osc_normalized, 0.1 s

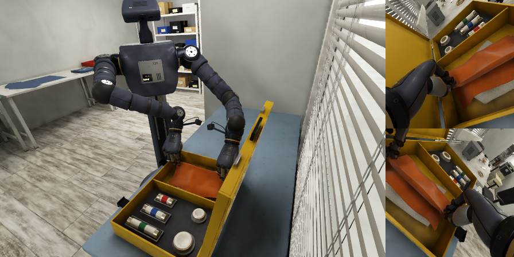R 497 52 71, 3 -2 -100, 90 -43 3, 0, tips 16 36 124, 23 48 125, 6 45 125, -10 43 56, -22 42 51. L 637 218 72, 3 -2 -100, -78 62 -3, 0, tips 13 -38 124, 24 -47 125, 5 -49 125, -10 -43 56, -22 -42 51. Base. Camera 1191 13 622, -86 15 -48, 21 98 -7

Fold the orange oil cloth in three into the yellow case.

[-0.026, 0.026, -0.028, 0.000, 0.000, 0.000, 1.00, -0.006, -0.050, 0.025, 0.016, 0.047, 0.022, 0.004, 0.048, 0.024, -0.001, -0.004, 0.013, 0.000, 0.000, 0.000, -0.028, 0.023, -0.029, 0.000, 0.000, 0.000, 1.00, -0.008, 0.060, 0.033, 0.020, -0.053, 0.026, 0.004, -0.046, 0.020, 0.001, 0.004, 0.013, 0.000, 0.000, 0.000, 0.000, 0.000, 0.000]
